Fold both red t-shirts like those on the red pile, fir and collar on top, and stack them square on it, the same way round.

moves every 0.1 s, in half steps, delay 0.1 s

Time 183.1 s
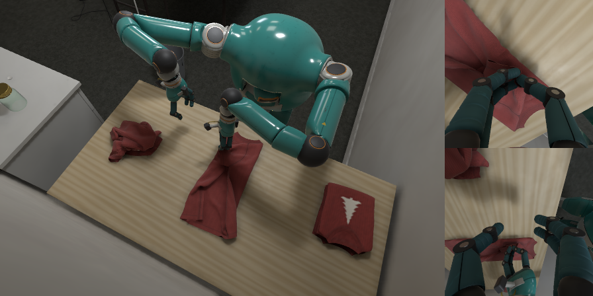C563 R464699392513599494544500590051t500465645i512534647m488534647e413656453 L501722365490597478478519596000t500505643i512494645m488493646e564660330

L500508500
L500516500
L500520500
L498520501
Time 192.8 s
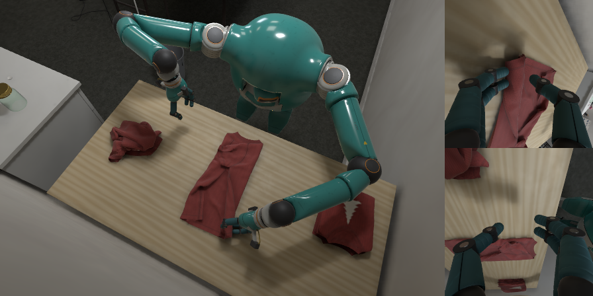C563 R464699392512599494544500590051t500465645i512534647m488534647e413656453 L509726287444583496417444505034t500527645i512475646m488475646e609679323

L494500496497502473500
L492502497495502474500
L493506499495502474500
L493508499495502474500t500496499i500503499m500503499
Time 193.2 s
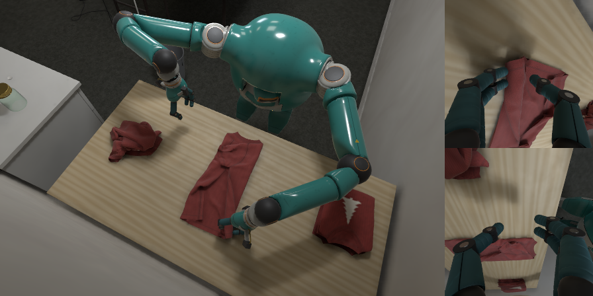C563 R464699392512599494544500590051t500465645i512534647m488534647e413656453 L508727286462592494408462508036t500527645i512474646m488474646e599675322

L493508499497502477500t500499500i500499500m500499500
L494506501497500484500t500497500i500502500m500502500
L497506499498500490500t500501501i500500501m500500501
L500502500499500494500
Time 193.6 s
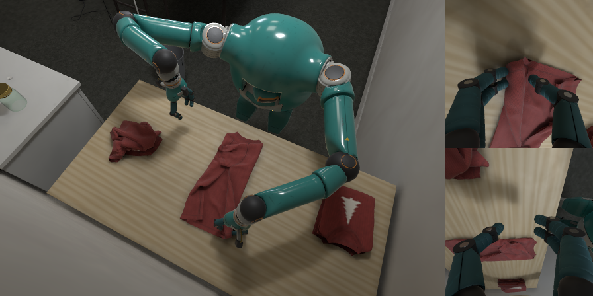C563 R464699392512599494544500590051t500465645i512534647m488534647e413656453 L507728286476597492403476509032t500524645i512475646m488475646e589672322

Lt500502500
L498500501
hold
hold
Lt500499500i500501500m500501500
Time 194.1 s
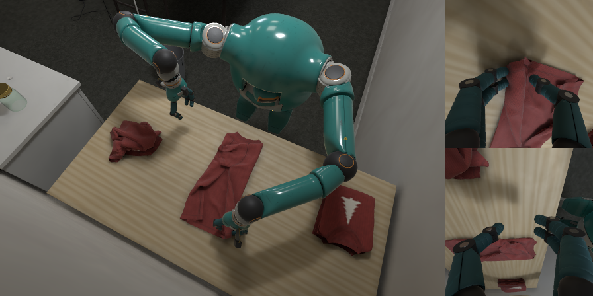C563 R464699392513599494544500590051t500465645i512534647m488534647e413656453 L507728286477597492403478509033t500526645i512476647m488476647e587672323

Lt500496499i500504499m500504499
Lt500499500i500501500m500501500
Lt500496499i500504499m500504499
Lt500497500i500503500m500503500
Lt500498500m500502500
Lt500494499i500505499m500505499
Lt500490497i500508498m500508498
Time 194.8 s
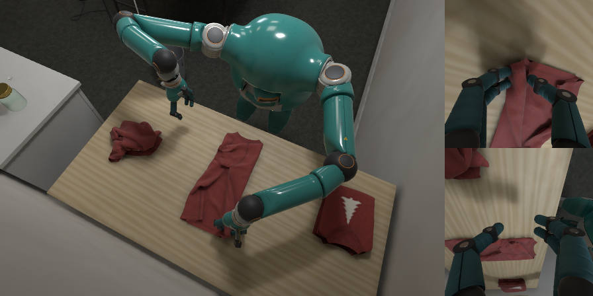C563 R464699392513599494544500590051t500465645i512534647m488534647e413656453 L507728286477597492403478509025t500522645i512480646m488479646e588672323

Lm500508498
Lt500493498i500506499m500506499
Lt500495499i500505499m500505499
Li500504499
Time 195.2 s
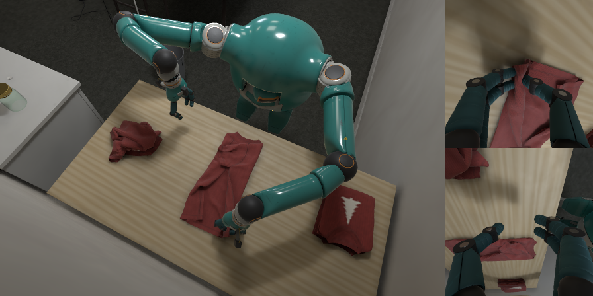C563 R464699392513599494544500590051t500465645i512534647m488534647e413656453 L507728286477597492403478509007t500512642i512488645m488488644e588672323

Lt500497500i500504500m500504500
Lt500497500i500503500
Li500503500m500503500
Lt500496499i500504499m500504499
Lm500505499
Lt500495499i500504499
hold
Li500505498m500505498
Lt500494498i500506498
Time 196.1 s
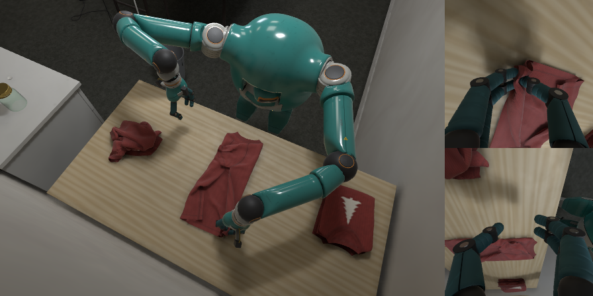C563 R464699392513599494544500590051t500465645i512534647m488534647e413656453 L507728286477597492403478509000t500508643i512492645m488492646e588672323

Lm500506498
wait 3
L498498501497502499500i500506498
L496496502496502495500
L492494501494504492500
L490492502490506487500m500506498
L486490504486508482500
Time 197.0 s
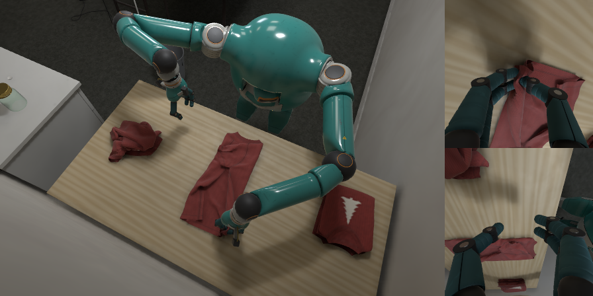C563 R464699392513599494544500590051t500465645i512534647m488534647e413656453 L506727286482598489402483512000t500508644i512492645m488492646e584670323

L482490504485508481500i500506498
L480494504485508481500
L480498504484508479500t500493498
L480500504486510478500t500493497
